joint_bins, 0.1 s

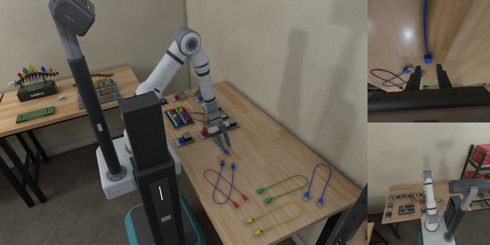R joints 89 38 131 98 -36 -19, -61 -404 42, -59 -8 -81, 15 -99 0, 31. Torso joints 497. Base. Camera -868 101 910, 76 -27 -60, -38 -92 -7

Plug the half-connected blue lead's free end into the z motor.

127 131 127 125 127 132 72 128 128 128 128
